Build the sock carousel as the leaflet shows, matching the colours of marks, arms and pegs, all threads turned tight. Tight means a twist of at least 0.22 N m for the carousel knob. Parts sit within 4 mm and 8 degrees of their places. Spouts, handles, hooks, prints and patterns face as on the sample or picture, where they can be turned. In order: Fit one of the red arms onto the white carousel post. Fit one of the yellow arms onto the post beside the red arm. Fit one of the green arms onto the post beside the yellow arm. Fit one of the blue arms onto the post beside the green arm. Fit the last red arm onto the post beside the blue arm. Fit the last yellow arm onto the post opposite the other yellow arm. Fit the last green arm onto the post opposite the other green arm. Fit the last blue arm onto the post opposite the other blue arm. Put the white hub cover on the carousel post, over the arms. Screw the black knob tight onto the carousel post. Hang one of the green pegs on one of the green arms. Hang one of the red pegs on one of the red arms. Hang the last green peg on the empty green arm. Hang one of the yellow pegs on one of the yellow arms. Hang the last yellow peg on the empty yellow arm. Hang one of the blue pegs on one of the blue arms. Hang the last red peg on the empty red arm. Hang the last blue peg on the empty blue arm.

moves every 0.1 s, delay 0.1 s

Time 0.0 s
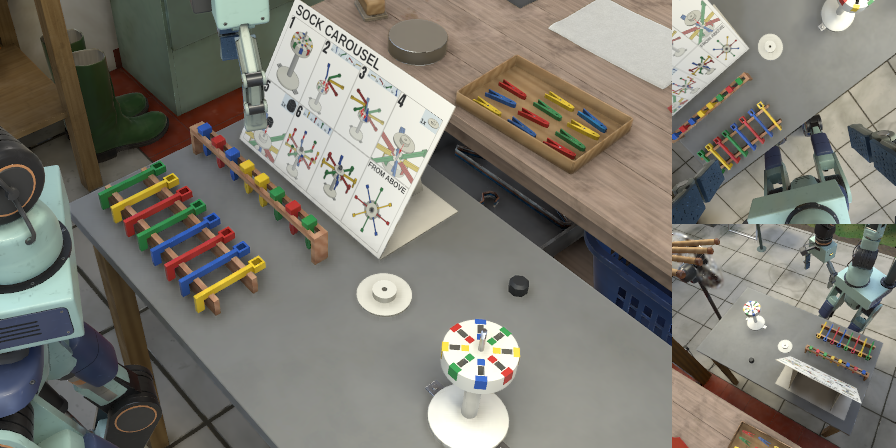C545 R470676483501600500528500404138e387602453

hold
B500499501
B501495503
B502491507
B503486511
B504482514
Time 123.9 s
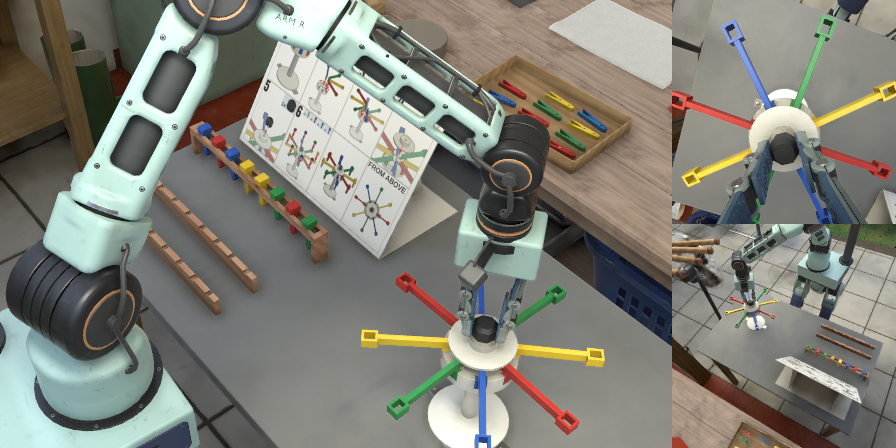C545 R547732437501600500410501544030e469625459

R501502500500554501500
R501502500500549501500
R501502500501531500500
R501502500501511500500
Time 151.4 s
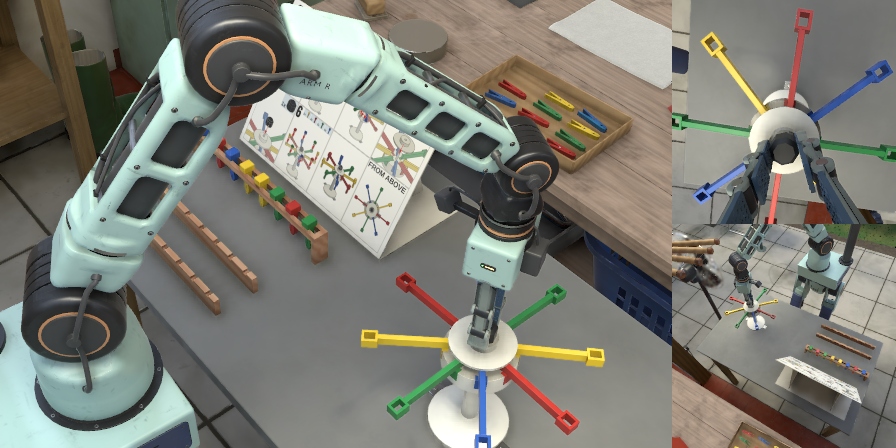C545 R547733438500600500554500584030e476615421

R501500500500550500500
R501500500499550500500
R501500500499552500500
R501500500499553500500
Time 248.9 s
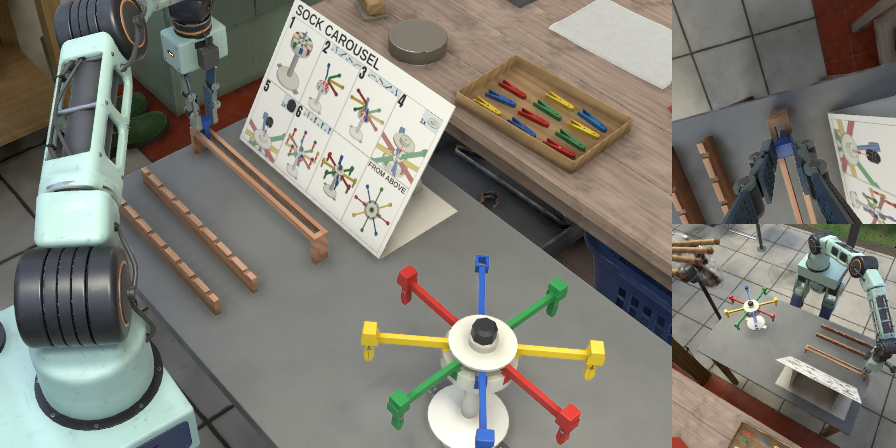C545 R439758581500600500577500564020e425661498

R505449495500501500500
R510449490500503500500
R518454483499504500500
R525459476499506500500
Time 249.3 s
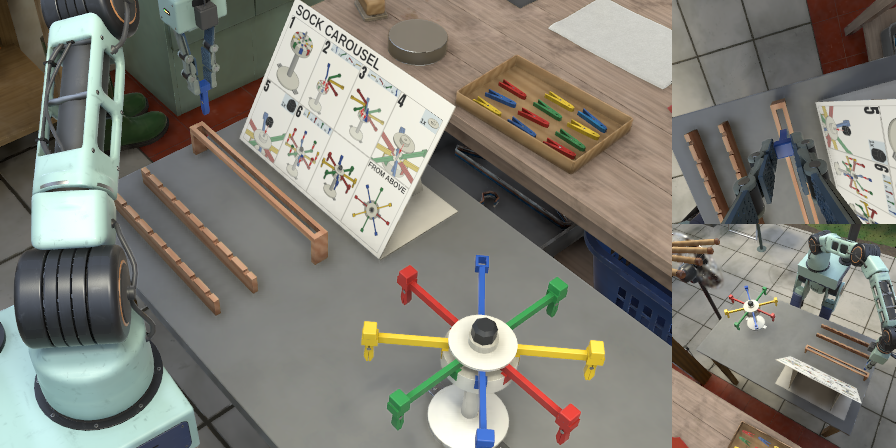C545 R442736578500600501579499562020e426648492

R530467471499508500500
R534475468500508500500
R536481466499508500500e507473479
R538486464499508500500e507476480
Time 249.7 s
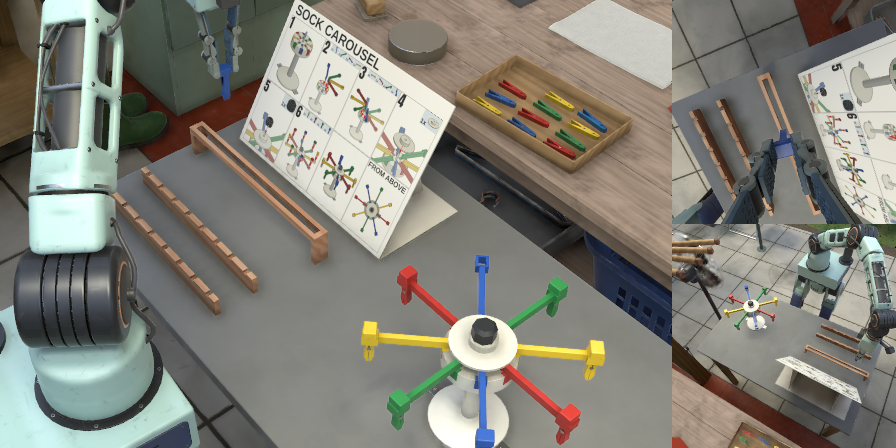C545 R456723565500600501585499553020e429633482

R538490463499508500500e509479480
R538493463499509500500e510482481
R539494463499509500500e511485483
R538495464499508500500e511486484
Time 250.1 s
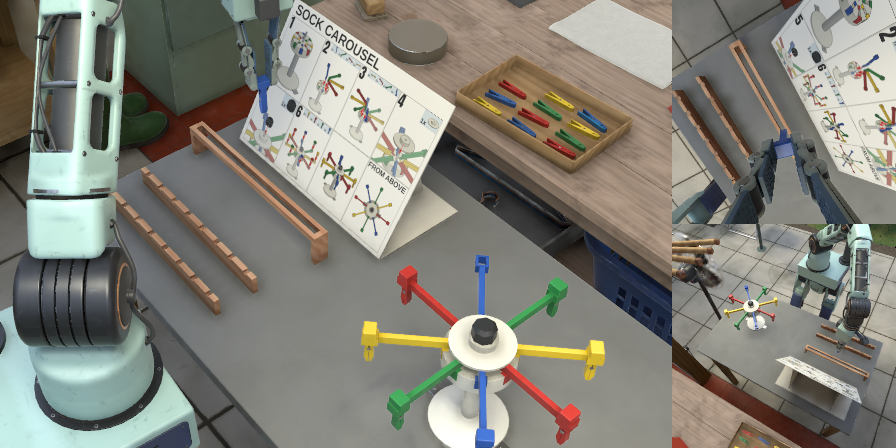C545 R473718549499600501591500541020e434625473

R539495463500508499500e511487484
R538495464500508500500e511489485
R538494463499508500500
R539495463499508500500
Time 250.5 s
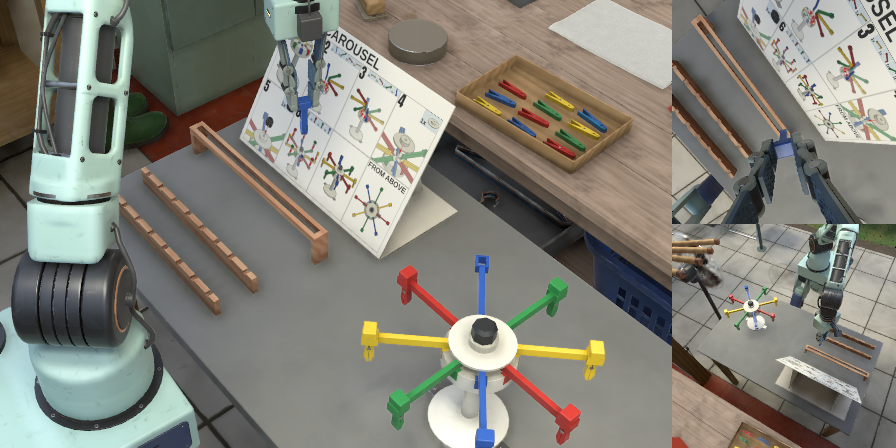C545 R490716533500600501596500529020e439619466

R539495463500509499500
R538495464500509499500
R538495464499508500500
R539495463499508500500e514500494
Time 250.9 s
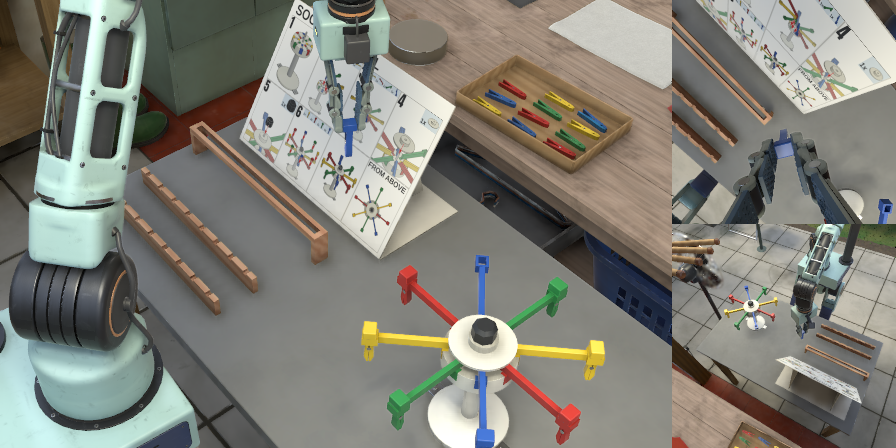C545 R507714516500600501599500517020e446617461

R539494463500508500500e514500494
R538494463500508500500e516501494
R539495463500509499500e518502495
R538496464499508499500e519504496
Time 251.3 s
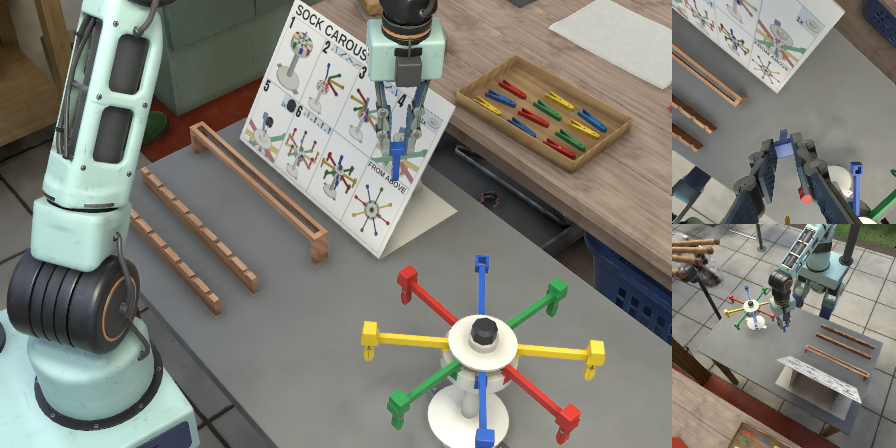C545 R525712500500600501600500504020e453617458

R539495463499508500500e521505496
R539495463500506500500e523506496
R538496464500505499500e523507495
R531501470500503499500e520508496
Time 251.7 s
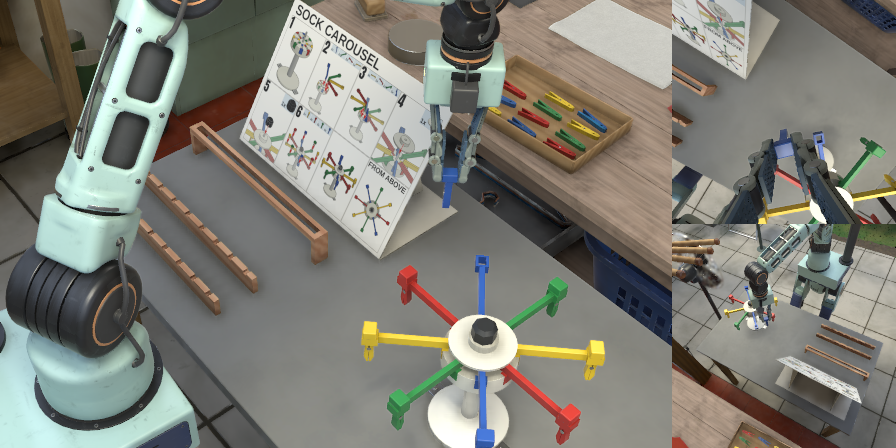C545 R542710484500600500600500493020e463620456

R523507477
R513511489
R505512496
R500507500
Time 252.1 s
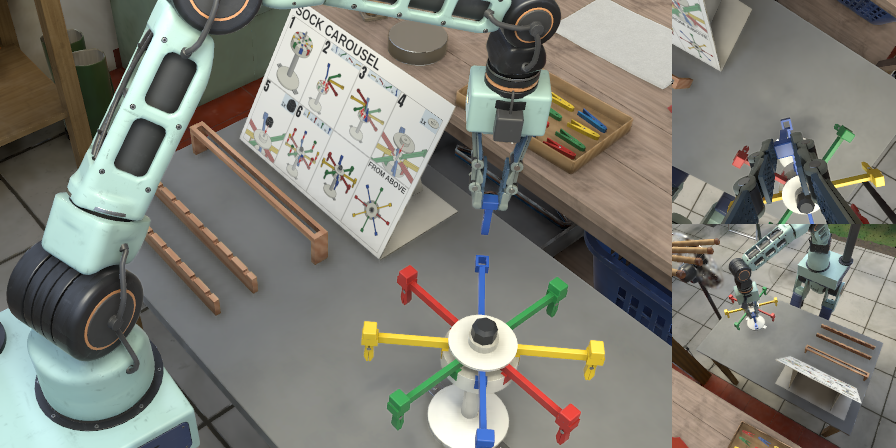C545 R551713476500600500600500492020e468623456

R499502500500501500500
hold
hold
R501504499
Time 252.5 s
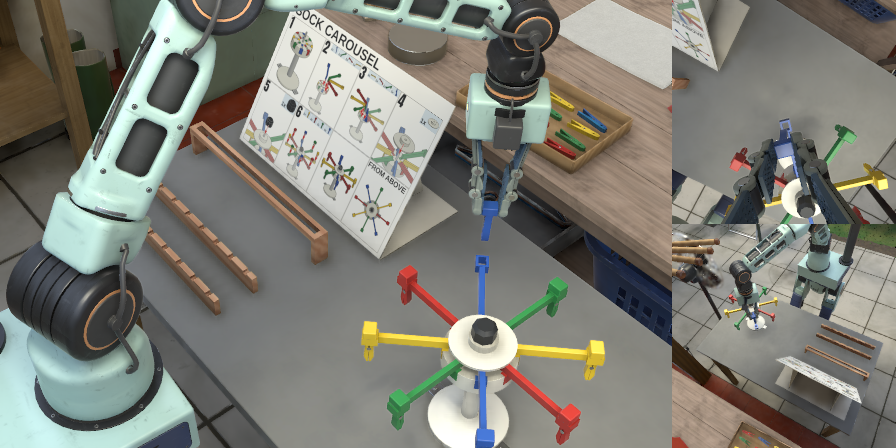C545 R551714476500600500600500491020e468623456

R501508498
R501511497
R500513497
R500515498
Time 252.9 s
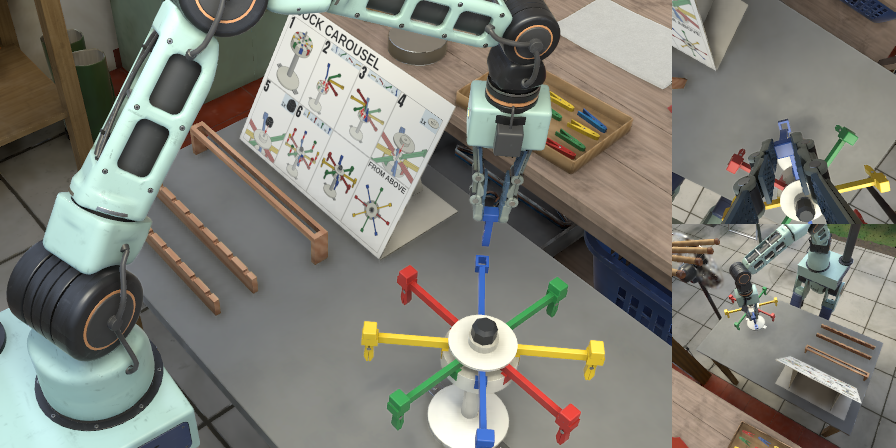C545 R551718475500600500600500491020e469624456

R500514499
R500514500
R500515500
R500518500500501500500
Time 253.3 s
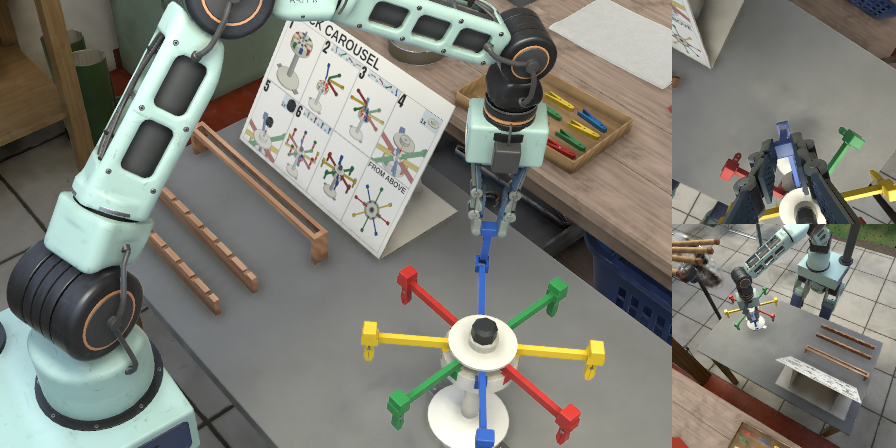C545 R551724474500600500600500491020e470625457

R500521500
R500522500
R500520500e504507507
R500515500
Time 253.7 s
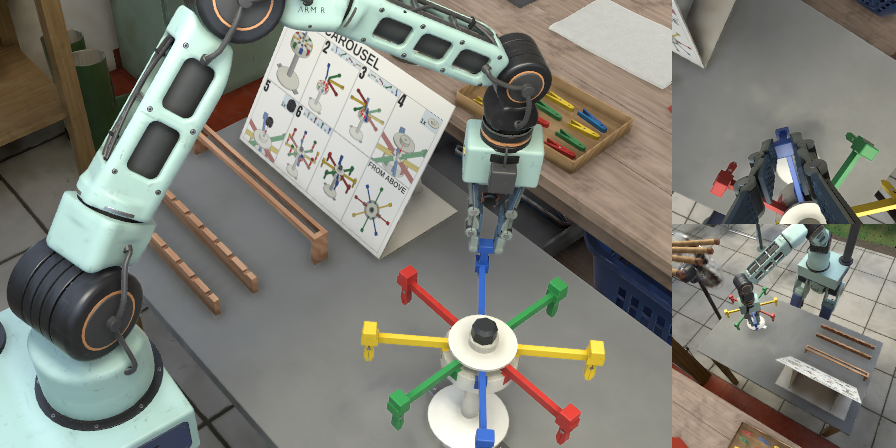C545 R551733474500600500599500490020e473628460

R500509500
R500505499
hold
hold
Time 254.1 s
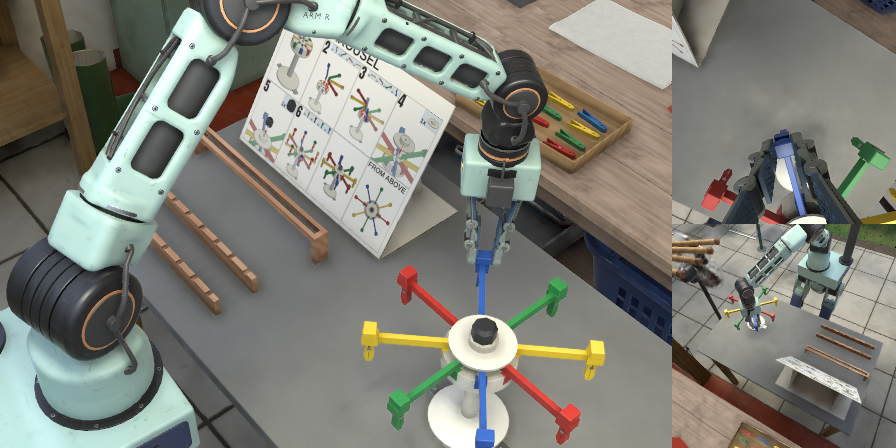C545 R551737474500600500599500490020e473629460

hold
R500499500500501500540
R500500500500501500540
R500500500500500500540
R500500500500500500540
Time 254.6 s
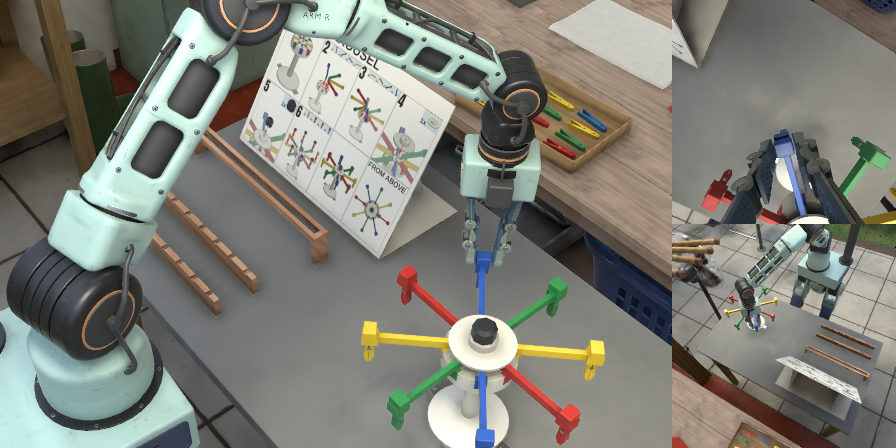C545 R551737474500600500599500489035e473629461

R500500500500500500528
hold
hold
hold
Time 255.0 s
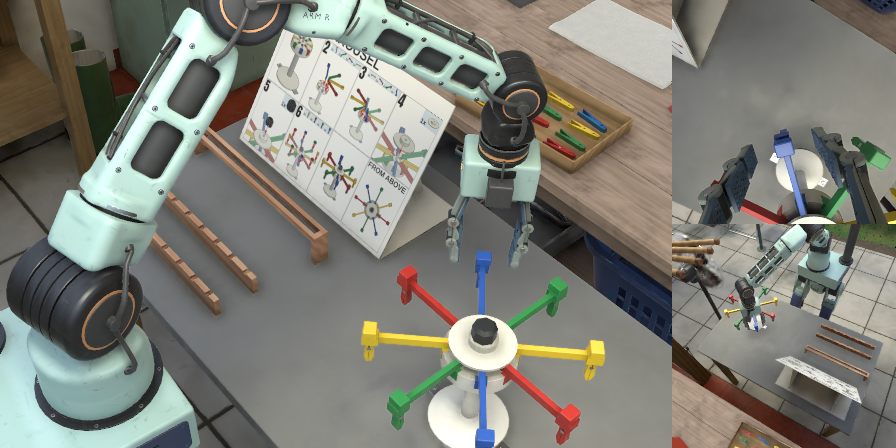C545 R551737474500600500599500489070e473629460

R500496500
R500490500
R499478500
R498465500
R493456497
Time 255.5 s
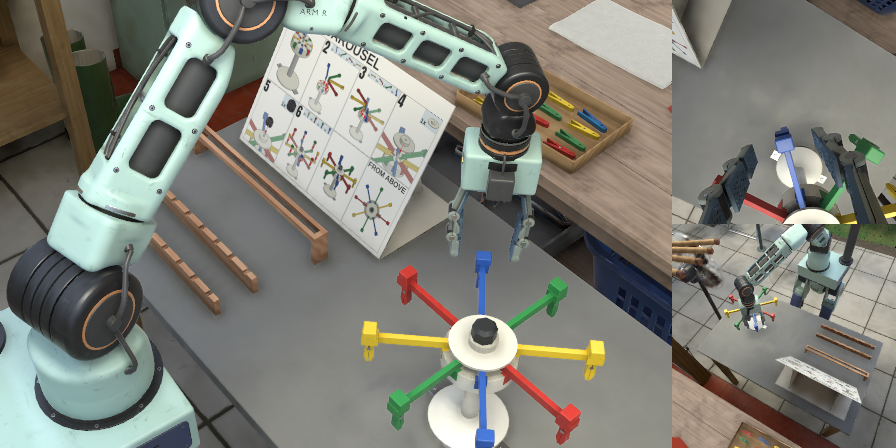C545 R551730474500600500599500489070e470626458

R485454492
R474459487e471475483
R464470483
R459481481
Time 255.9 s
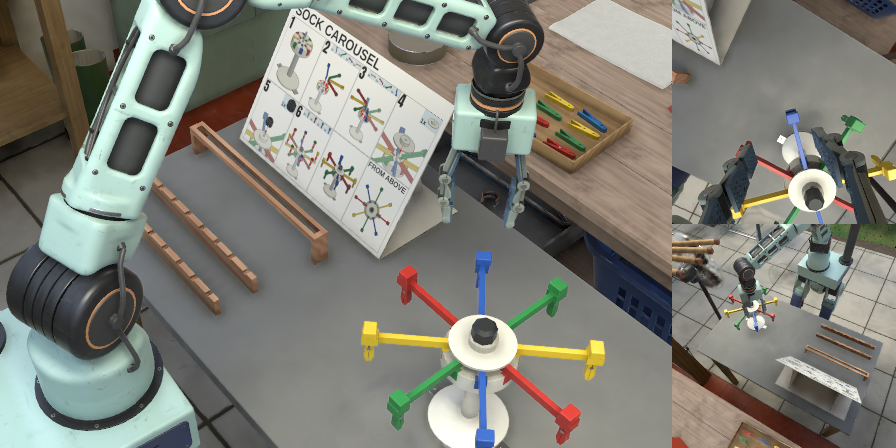C545 R542712470501600500599499489070e458614450

R459489479
R465494482
R477498489
R488500494
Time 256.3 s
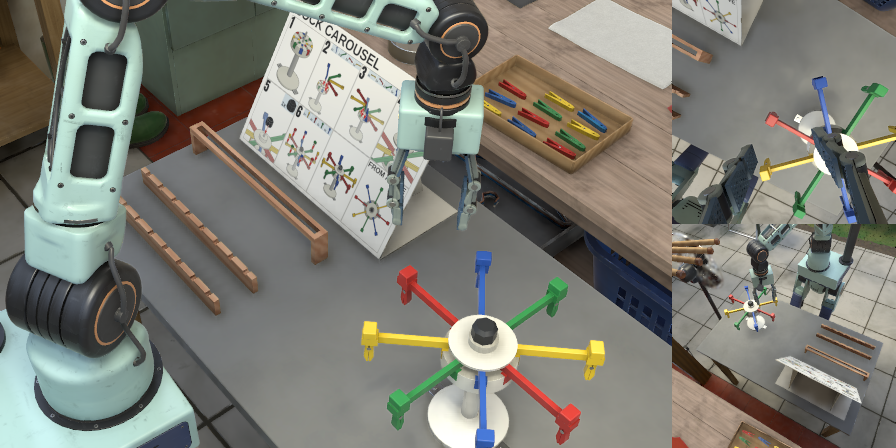C545 R526707462501600501599499489070e446606437

R496500498
hold
hold
hold
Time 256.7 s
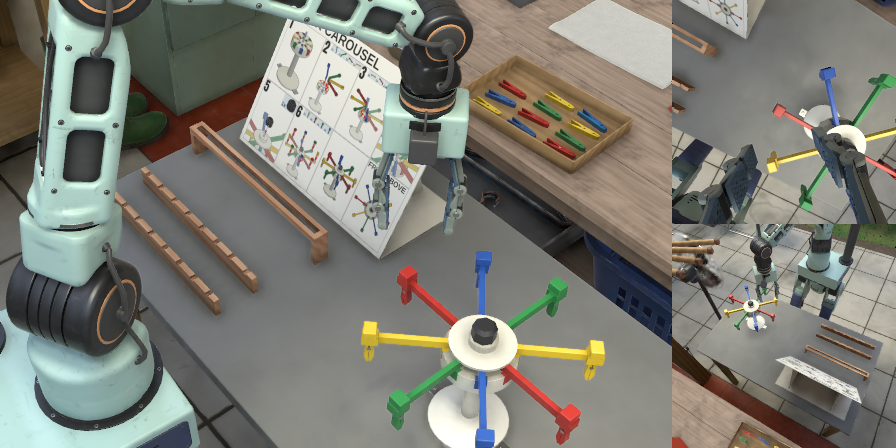C545 R524707461500600500599500489070e446606436

hold
hold
hold
hold
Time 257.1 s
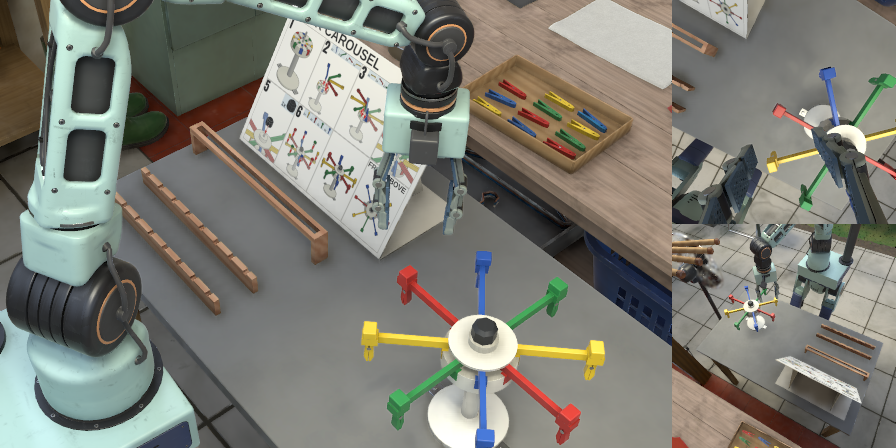C545 R525707461500600500599500489070e446606436

hold
hold
hold
hold
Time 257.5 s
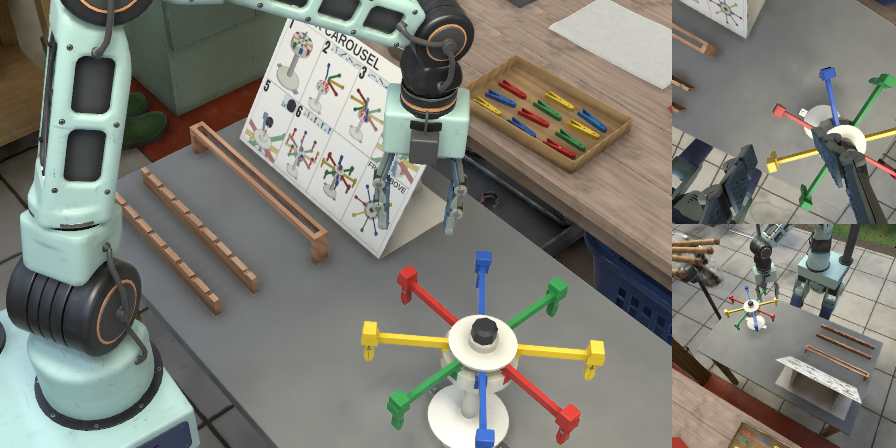C545 R525707461500600500599500489070e446606436

done
